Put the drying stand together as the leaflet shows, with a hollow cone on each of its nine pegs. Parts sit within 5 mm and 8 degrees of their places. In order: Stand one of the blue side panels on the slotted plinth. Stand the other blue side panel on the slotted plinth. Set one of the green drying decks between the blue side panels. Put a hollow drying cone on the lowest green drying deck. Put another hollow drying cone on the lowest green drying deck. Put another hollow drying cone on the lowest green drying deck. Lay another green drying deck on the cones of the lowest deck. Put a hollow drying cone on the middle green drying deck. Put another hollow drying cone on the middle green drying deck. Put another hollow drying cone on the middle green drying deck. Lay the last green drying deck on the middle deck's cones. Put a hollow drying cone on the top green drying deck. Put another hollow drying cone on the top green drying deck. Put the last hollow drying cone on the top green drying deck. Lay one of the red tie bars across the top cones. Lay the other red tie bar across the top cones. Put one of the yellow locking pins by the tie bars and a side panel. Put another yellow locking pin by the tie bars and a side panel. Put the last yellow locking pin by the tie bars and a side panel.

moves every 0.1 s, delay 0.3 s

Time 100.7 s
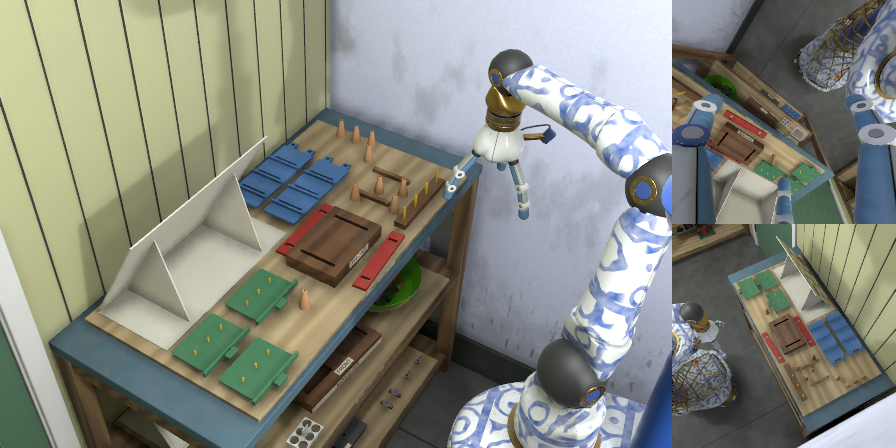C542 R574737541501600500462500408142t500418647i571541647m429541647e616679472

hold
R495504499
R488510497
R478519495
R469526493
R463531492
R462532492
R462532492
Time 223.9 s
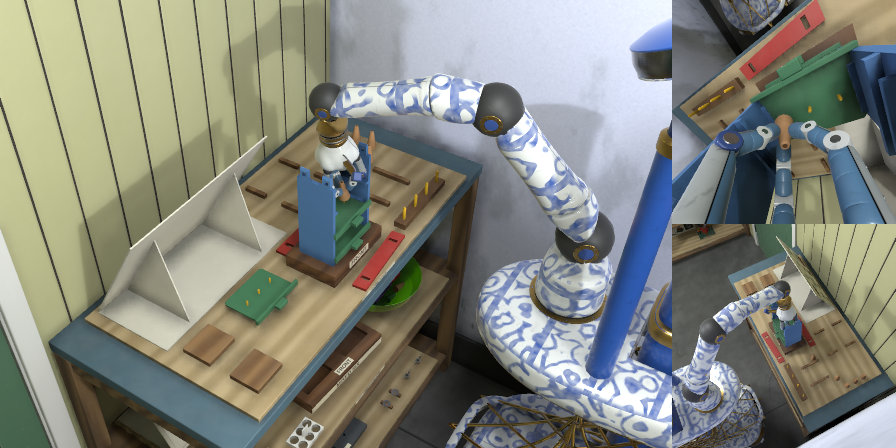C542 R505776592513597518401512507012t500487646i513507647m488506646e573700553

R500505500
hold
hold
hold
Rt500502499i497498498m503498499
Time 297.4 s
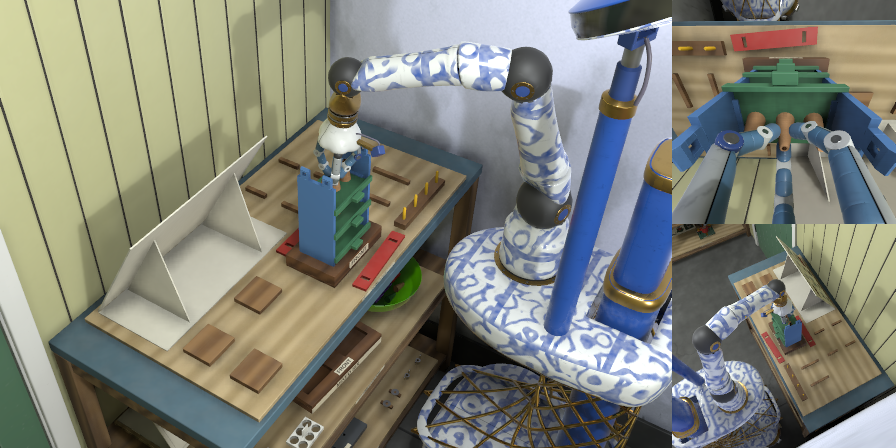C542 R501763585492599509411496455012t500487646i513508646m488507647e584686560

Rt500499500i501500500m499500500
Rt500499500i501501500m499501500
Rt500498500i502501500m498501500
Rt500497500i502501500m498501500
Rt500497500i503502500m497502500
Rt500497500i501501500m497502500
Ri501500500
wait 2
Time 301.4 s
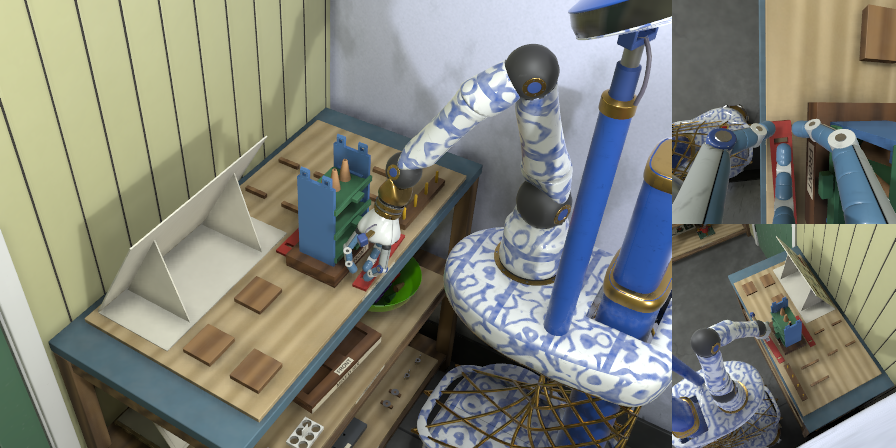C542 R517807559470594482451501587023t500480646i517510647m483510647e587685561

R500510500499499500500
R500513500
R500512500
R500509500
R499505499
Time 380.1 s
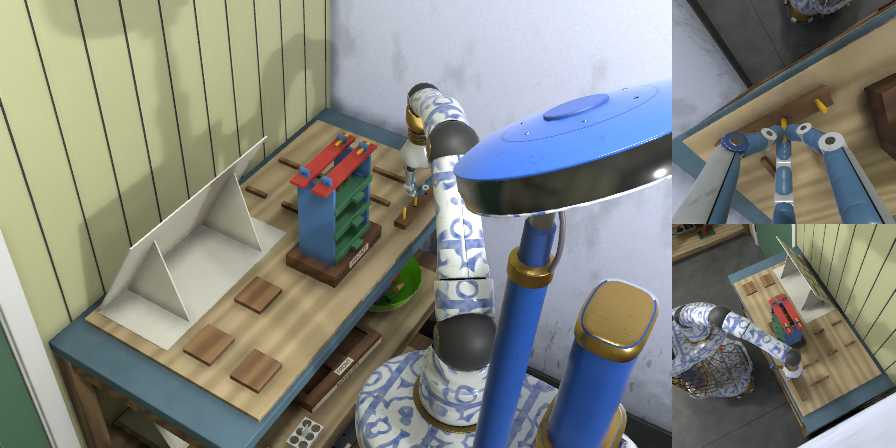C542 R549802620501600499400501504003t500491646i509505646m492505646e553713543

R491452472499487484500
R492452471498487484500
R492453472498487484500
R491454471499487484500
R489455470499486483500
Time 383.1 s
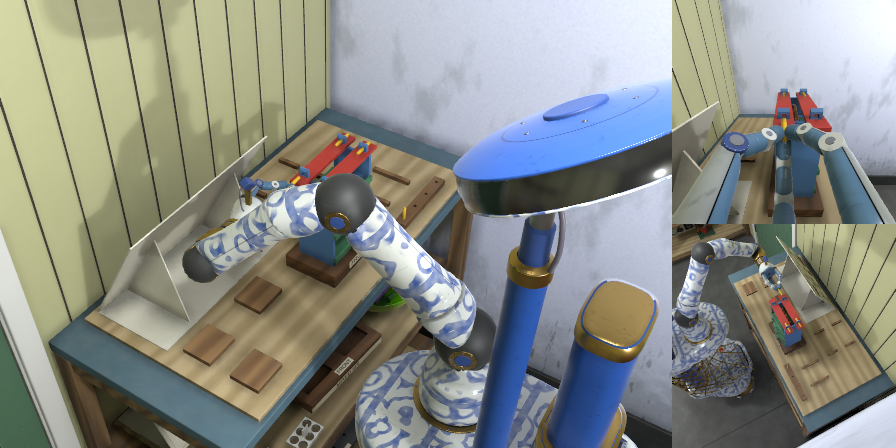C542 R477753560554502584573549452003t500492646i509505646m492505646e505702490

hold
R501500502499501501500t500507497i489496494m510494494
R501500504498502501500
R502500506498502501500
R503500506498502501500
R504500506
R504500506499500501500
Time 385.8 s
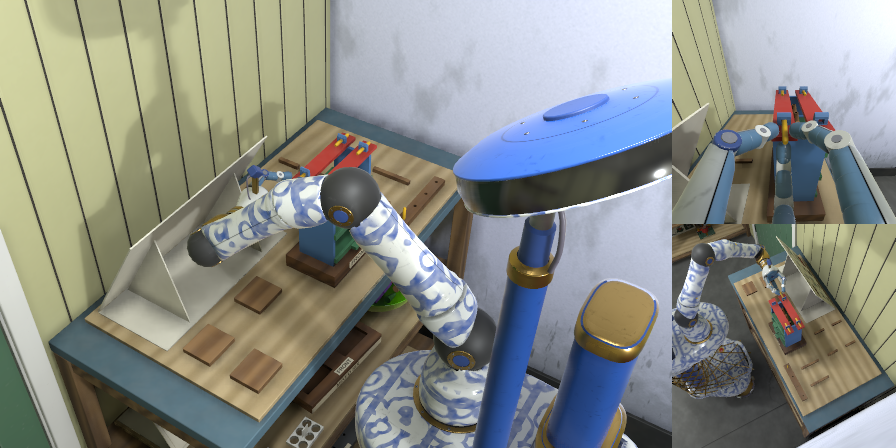C542 R480753565557508582570548447016t500484647i514508646m486508647e507701492

R496495491487498509500
R497492494483499512500
R500490497480499514500
R501489500478500514500
R502490504479500513500
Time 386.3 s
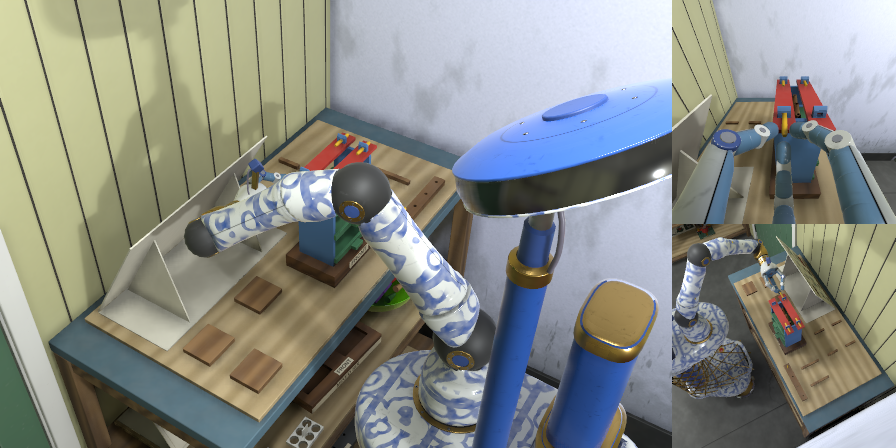C542 R478753563554524581566548442017t500484647i514508646m486508647e511697491

R503493506483500511500
R504496507489500508500
R506498508494500505500
R506499508
R505500508499500501500
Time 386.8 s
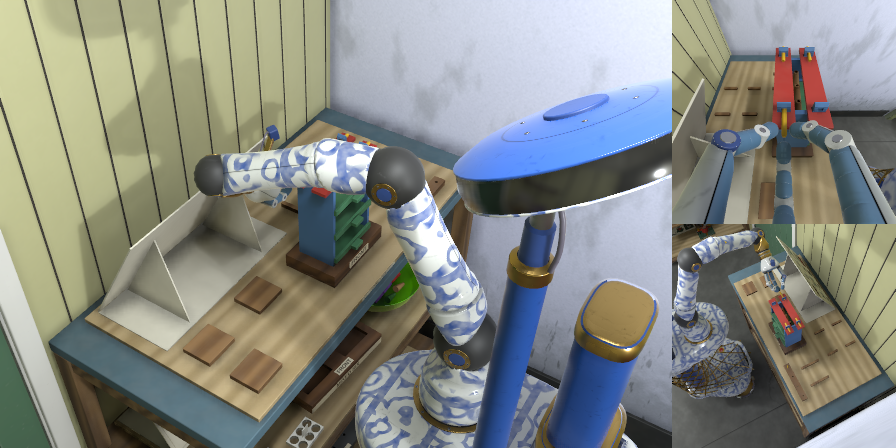C542 R479750563545560566556539427017t500484647i514508646m486508647e523691492

R504500507
R504500507
R504500505
R503500504
hold
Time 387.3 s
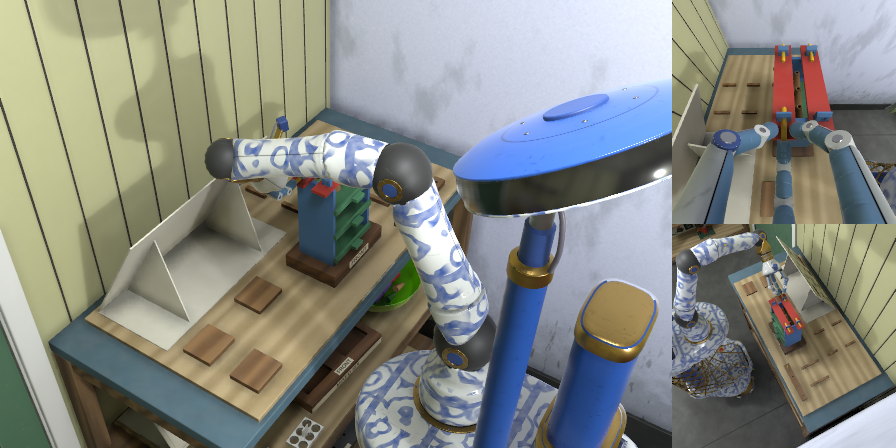C542 R481750567543564564555538425017t500484647i514508646m486508647e526690493

hold
hold
R498494496498500501500i501500500
R496488493495500502500
R496479488489501506500
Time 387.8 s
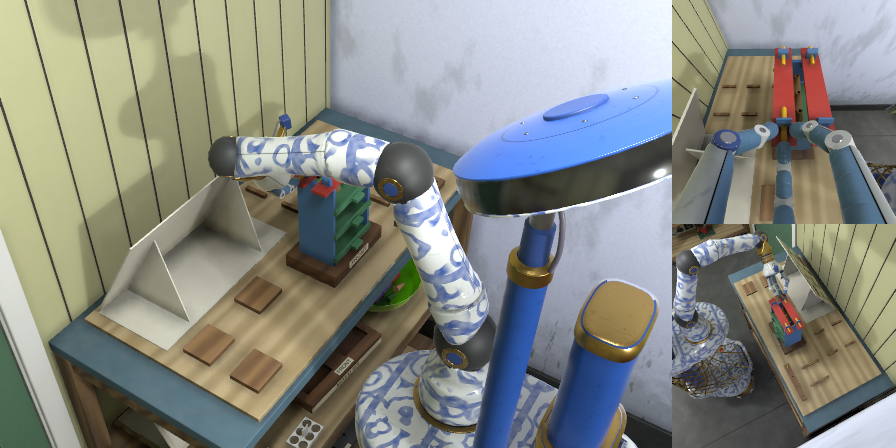C542 R482750569543564564555538426017t500484647i514508646m486508647e527689493

R502475485485502510500
R522484489487505511500
R541496494492509509500
R553504497495511507500
R555507499496512507500
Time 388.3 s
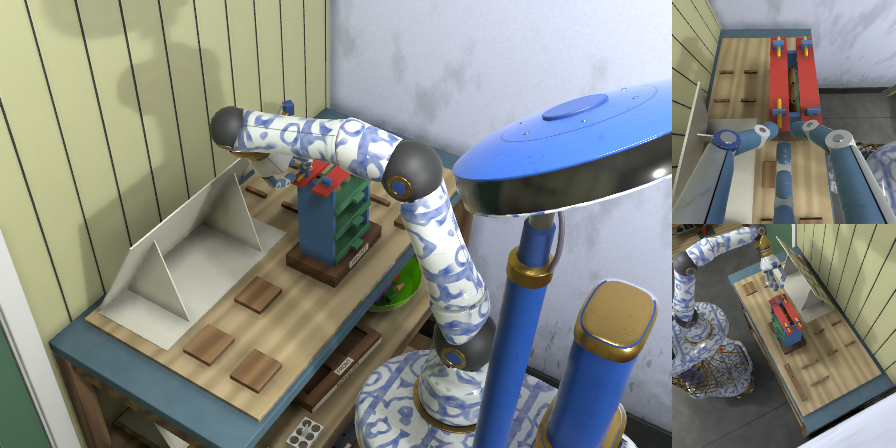C542 R484741563536579550548530418017t500484647i515508647m486508647e533687492

R552514506496513508500
R546521514495514508500
R541527521495515509500
R538531526495516510500
R538534528495517510500
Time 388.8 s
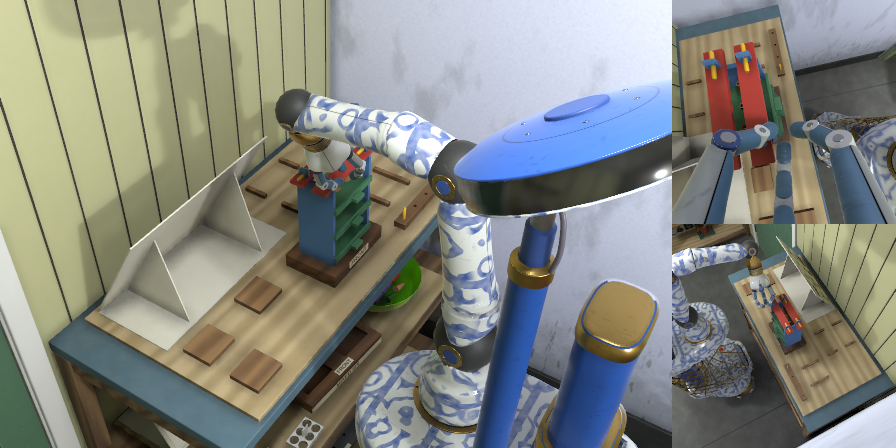C542 R510748564533587536525529407017t500484647i515508647m486508647e548683486

R537535529495517510500
R534535530495516510500
R532535531496516510500
R530537532496516510500
R528537533496516510500
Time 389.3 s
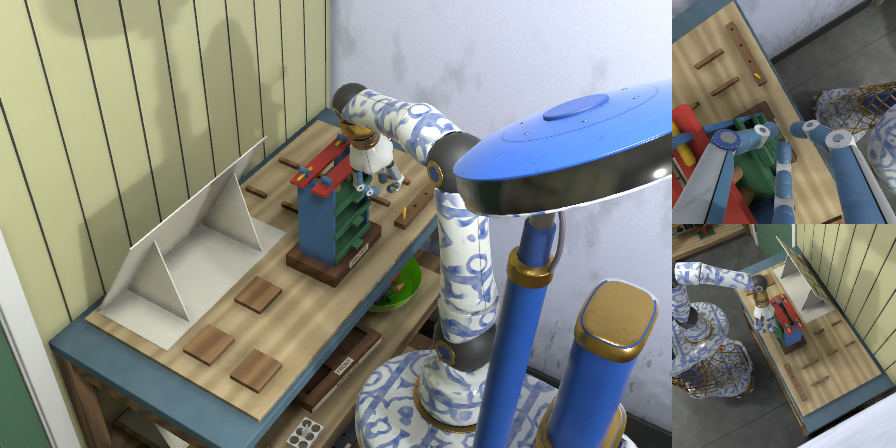C542 R528764576526594520494522403017t500484647i515508647m486508647e548684492

R522537535496515510500
R514539537496515509500
R507541539496514509500
R503541539497513508500
R501534532498510507500
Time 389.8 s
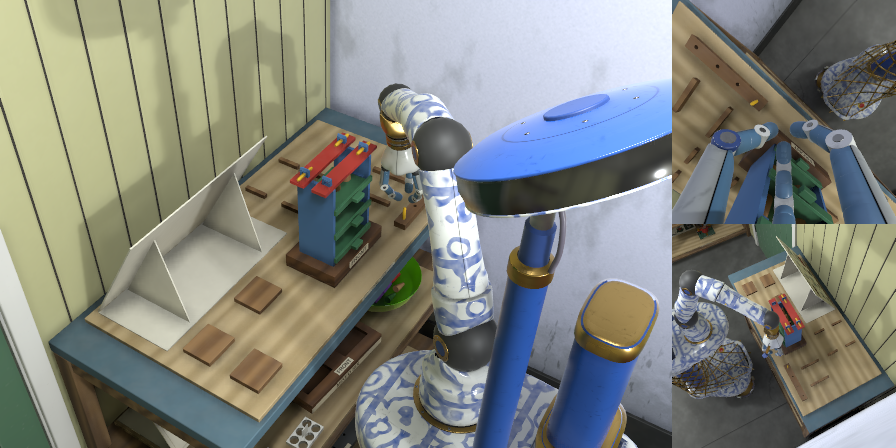C542 R541783593513599506464510407017t500484647i515508647m486508647e543690511

R500524523499507506500
R499512512500504504500
R499504504
hold
hold
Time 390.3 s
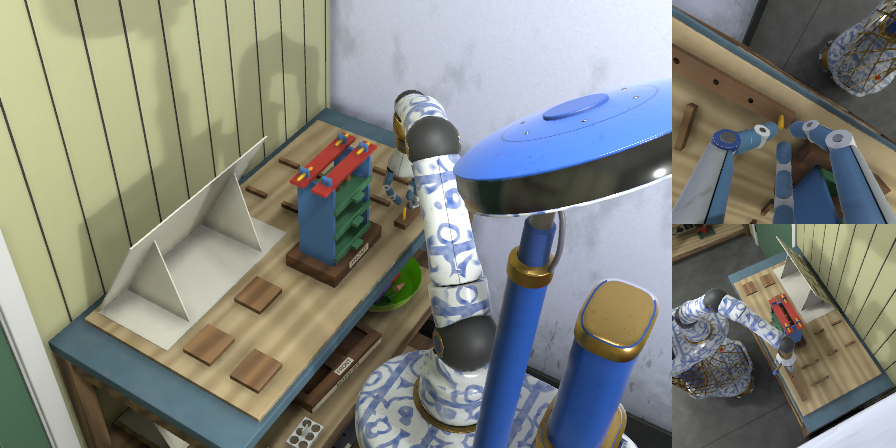C542 R543800608501600498446499416017t500484647i515508647m486508647e543705533

hold
R499503500
R499506500500500499500
R499510500
R499513500
R499512500
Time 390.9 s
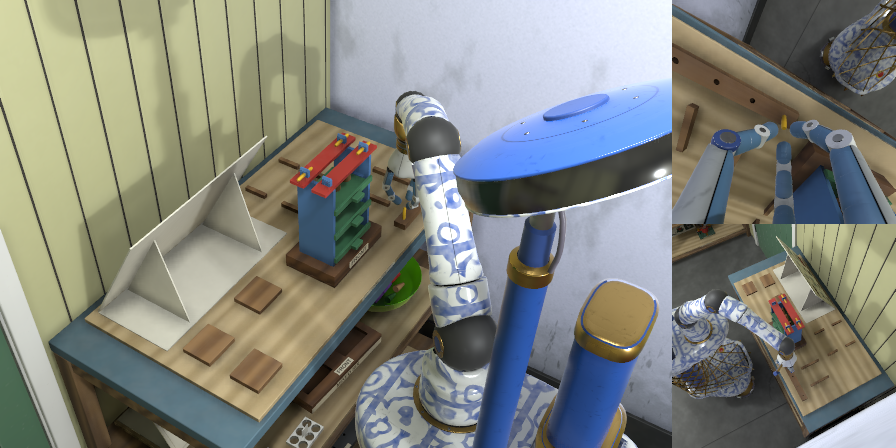C542 R542801609501600499446500416017t500484647i515508647m486508647e543706534

R499509500
hold
R500502500
hold
hold
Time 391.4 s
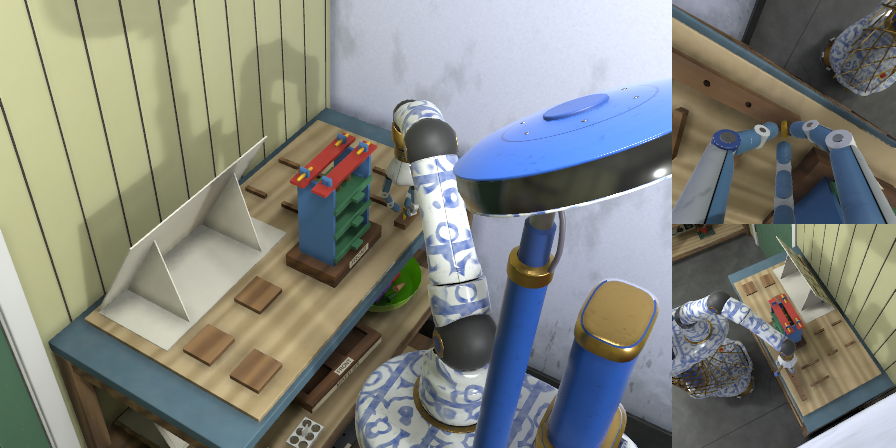C542 R542807609501600499446500416017t500484647i515508647m486508647e542708536

Rt500503500i498499500m503499500
Rt500505500i496498500m504498500
Rt500505500i496498500m504498500
Rt500505500i495498500m505497500
Rt500505500i495498500m505497500
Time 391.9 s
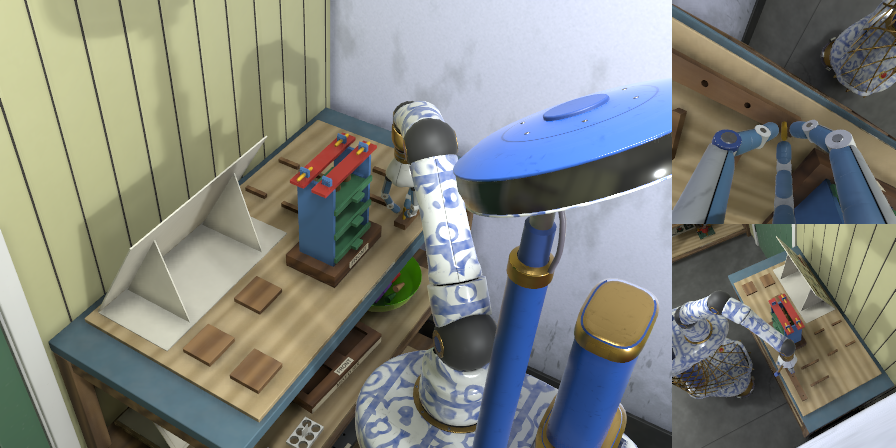C542 R542807609501600499446500416015t500485647i514508647m487508647e542708536

Rt500505500i495497500m505497500
Rt500502499i498498498m503498498
Rt500504497i493496495m507496495
Rt500508495i489494493m511494493
Rt500509495i489494493m511494493
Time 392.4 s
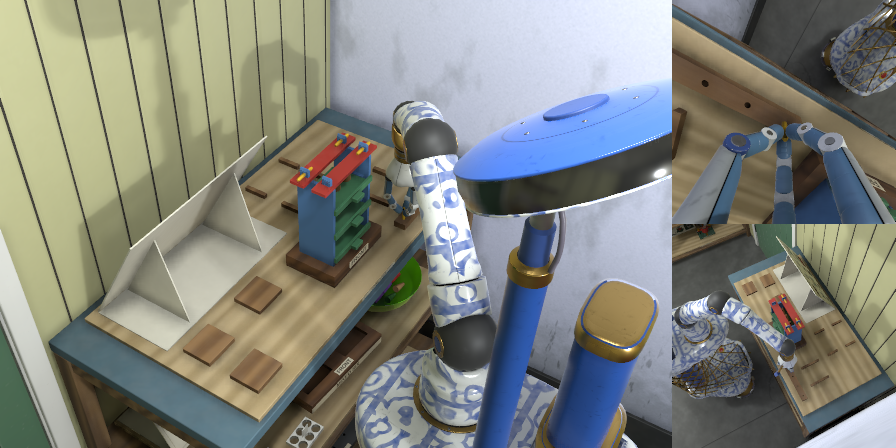C542 R542807609501600499446500416004t500491648i510506648m491505648e542708536

R500499500
R500496500t500508496
R500492500
R500488500
R500484499500499499500
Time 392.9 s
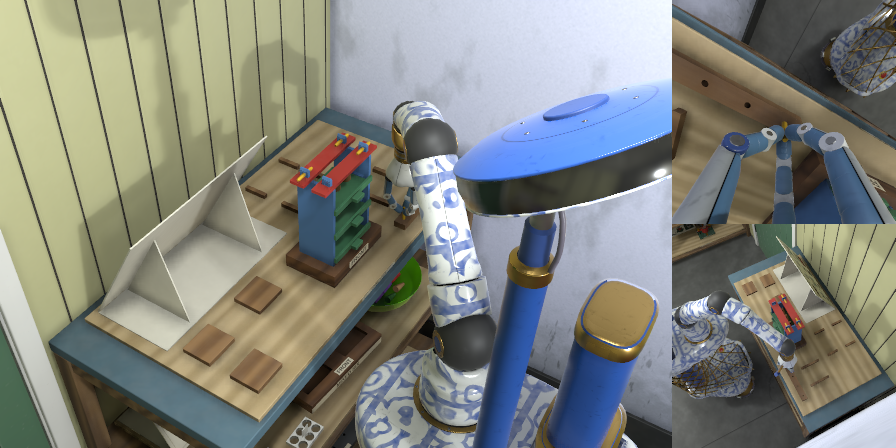C542 R542807609501600499446500416003t500491646i509505646m492504646e542708536

R502476492501498497500
R503468485503497495500
R504460476504495492500
R503456471505494489500
R495456467507492485500
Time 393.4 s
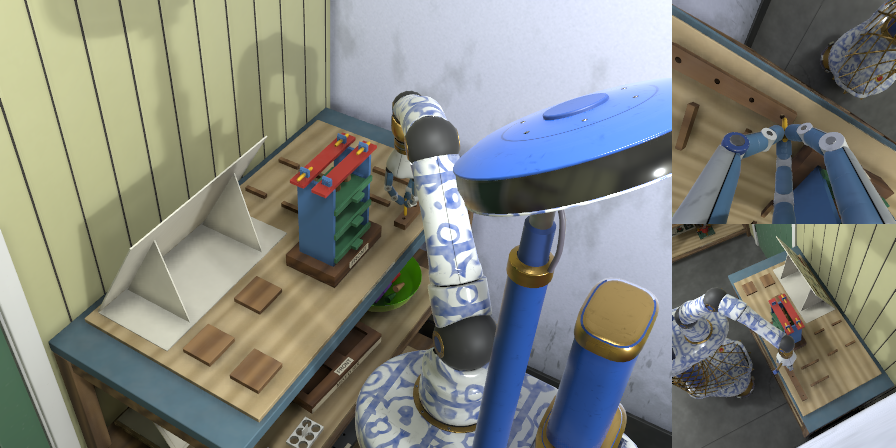C542 R542798607504600500447502415003t500491646i509505646m492504646e543705533

R486459464509490481500
R478463463510489478500
R475465462510488477500
R474465462511487477500
R473466462511488477500
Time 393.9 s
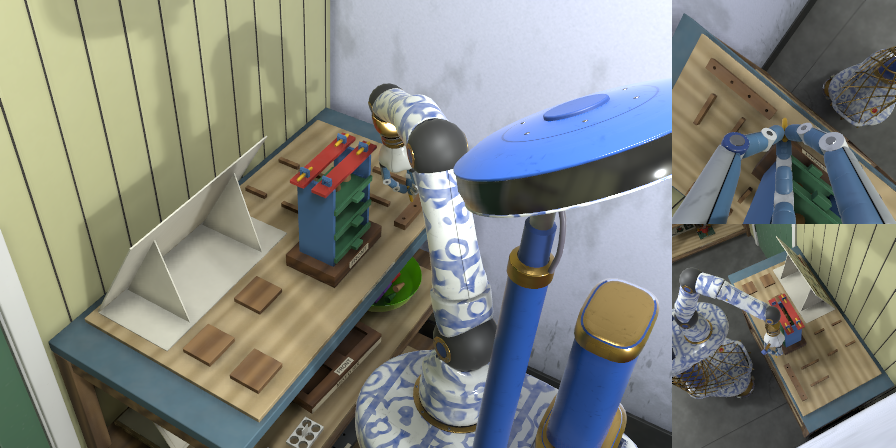C542 R540777591527595516463525411003t500491646i509505646m492504646e541690510

R471469463511488477500
R467474464511487476500
R462479465512487474500
R457485467513487474500
R453488468513486473500
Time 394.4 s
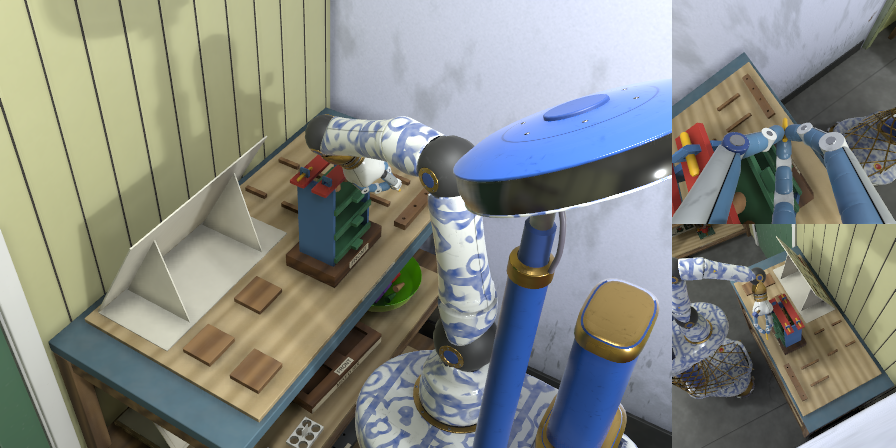C542 R527759573554573543499551414003t500491646i509505646m492504646e544684490

R453489467513486473500
R455490468513486474500
R456492470513486475500
R456501477511488478500
R459509486509490481500e456522494
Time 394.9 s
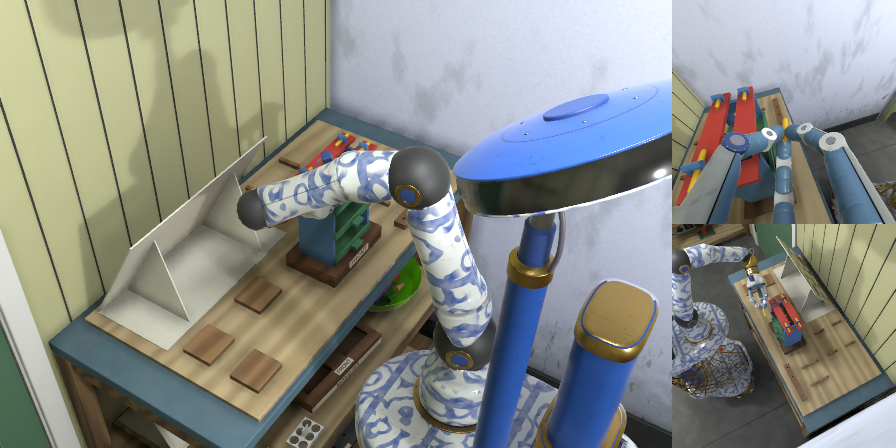C542 R503749555563527573549558435003t500491646i509505646m492504646e528688486

R473513498505494488500
R490512507502497495500
R502508511
R505504509499499500500
R504502505
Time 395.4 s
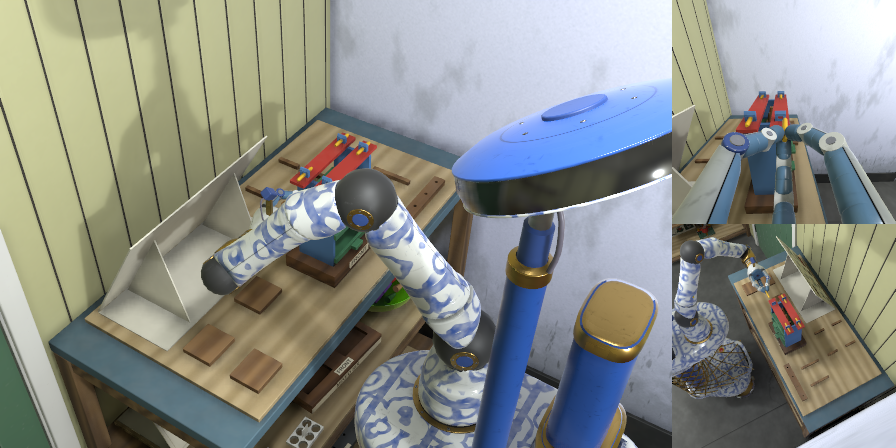C542 R487751550556502583572549451003t500491646i509505646m492504646e513695484

hold
hold
hold
hold
R500500502499500501500i491494495m511495494
R501501503499499501500
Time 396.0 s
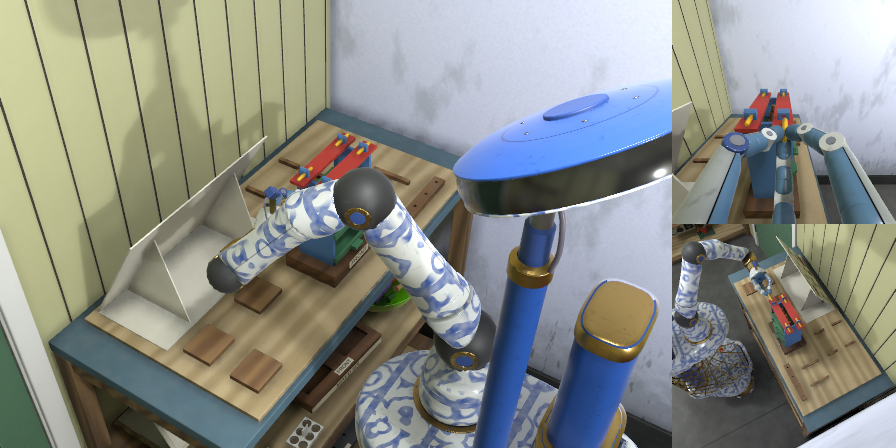C542 R489753553555502584572549451003t500491646i509505646m492504646e512696486

R502501505499499501500
R503501506499499501500
R503501506
R504500505499499500500
R504500505
R504500505499500501500
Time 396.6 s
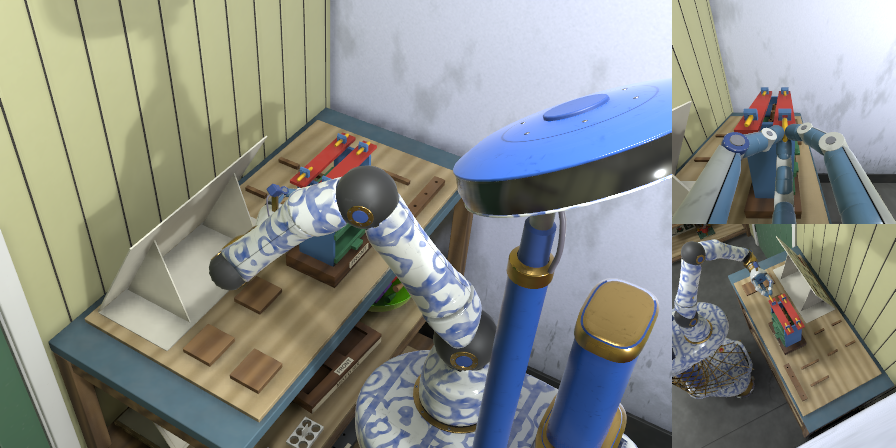C542 R489753555554504584572549451003t500492646i509505646m492505646e513695486

R502499505
R502499503499500501500
hold
hold
hold
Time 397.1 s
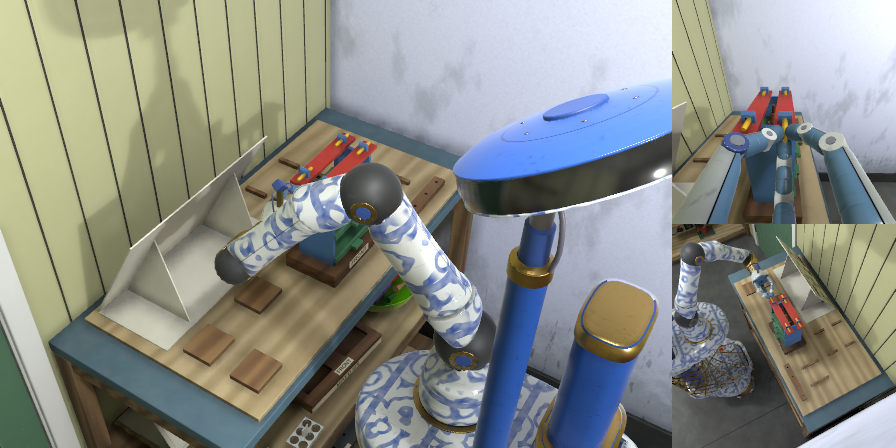C542 R491754558553506584572549451003t500492646i509505646m492505646e515694487

Rt500506497i492495496m508496496
Rt500502499i497498499m503499499
Rt500499500i501500500m499500500
Rt500499500i501501500m499501500
Rt500498499i502501499m499501499
Rt500498499m498501499
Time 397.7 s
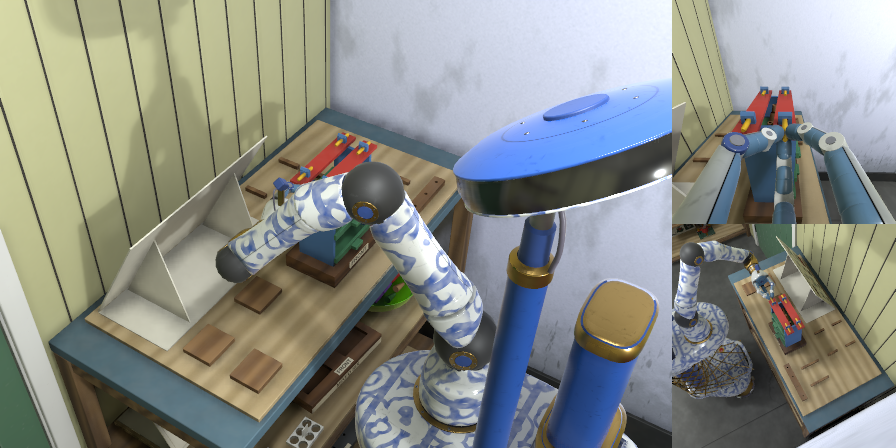C542 R491754558553507584572549451004t500491646i510505647m492505647e515694487

Rt500495500i504502500m495503500
hold
Rt500496501i502501501
hold
hold
R498499497497501502500
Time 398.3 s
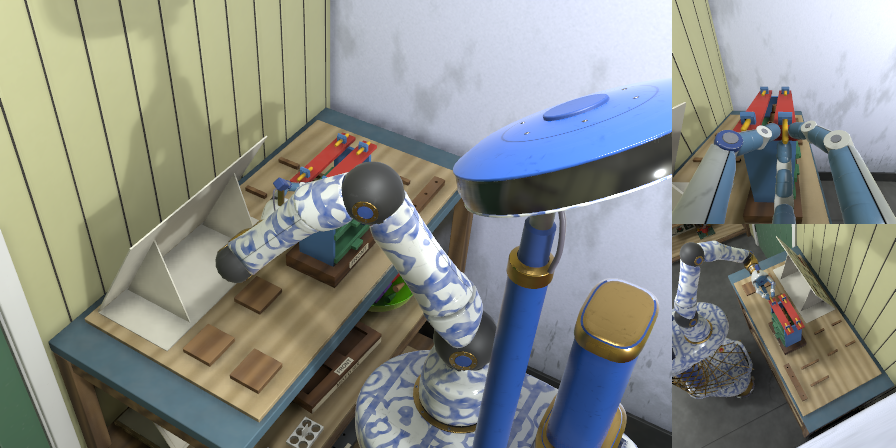C542 R491754558553507584572549451014t500485646i514507646m487508646e515694487

R496497493492501504500
R496494492486501508500
R497492493482501512500
R499490497479501514500
R501489501478500514500
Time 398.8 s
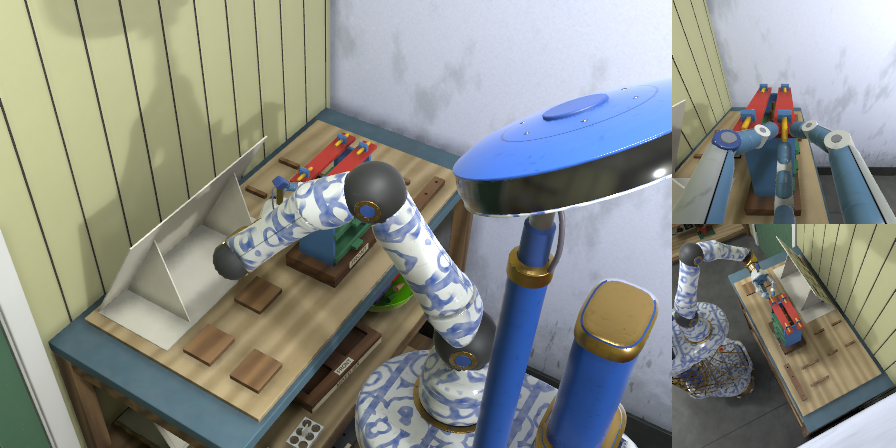C542 R490753557554512583570548448017t500484647i514508647m486508647e517693486

R502490504480500513500
R503492505483500512500
R503495507488500508500
R505498508493500505500
R506500508497500502500
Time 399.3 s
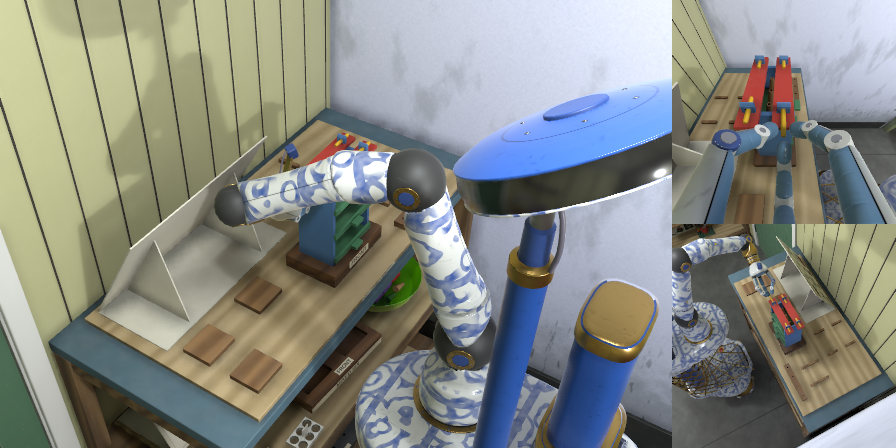C542 R490750555548552571559541431017t500484647i514508647m486509647e531686486

R505500507
R505500508
R505500508
R504500506
R502499503
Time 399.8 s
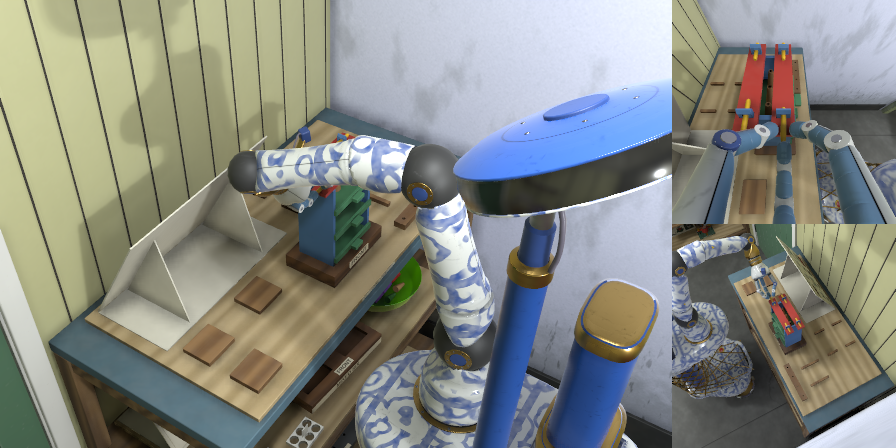C542 R492749559543564564556537426017t500484647i514508647m486509647e536685486

R501500502
R501500501
hold
hold
hold
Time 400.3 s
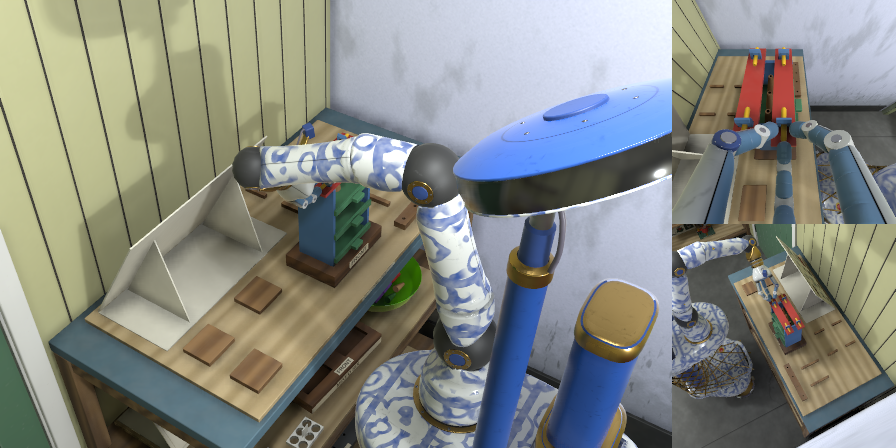C542 R494749561543564564556537426017t500484647i514508647m486509647e537685487

R498496497499500501500t500495500i504503500m496502500
R496490493497500502500t500490500i509506500m491505500
R493480487491500506500t500485500i513508500m487507500
R493472481487500509500t500485500i514508500m487508500
R501470474489500507500
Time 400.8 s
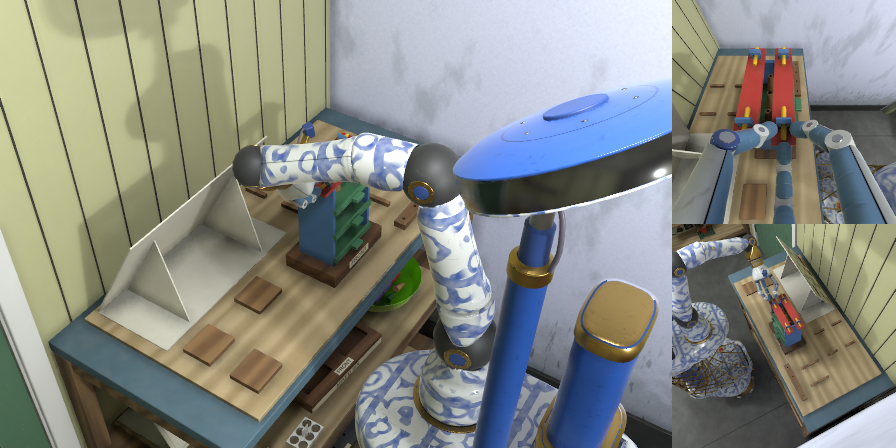C542 R493748560542565563555537425025t500479647i517510647m482510647e537685486

R511471469493500504500m495503500
R518473465496500502500
R520475464
R518480470
R514486478
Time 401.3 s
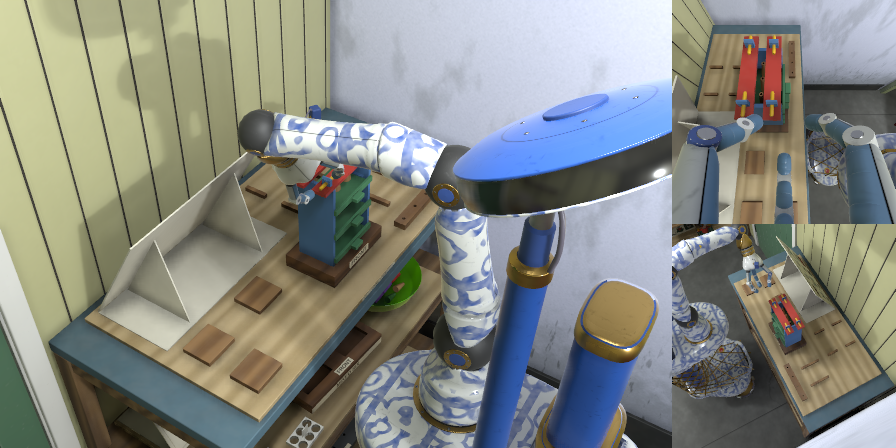C542 R495734546534578552552531420056t500464647i531518647m469518647e548682481

R507493489
hold
R500499500
hold
hold
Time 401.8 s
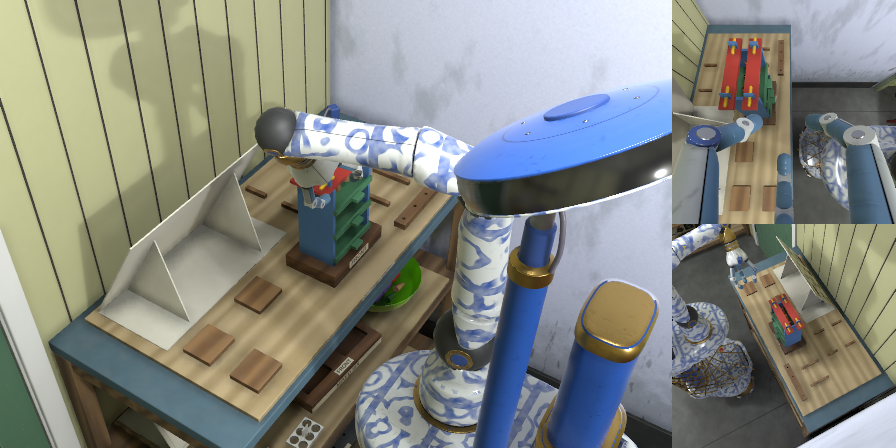C542 R500727536534579552552530420056t500464647i531518647m469518647e556682477

hold
hold
hold
hold
hold
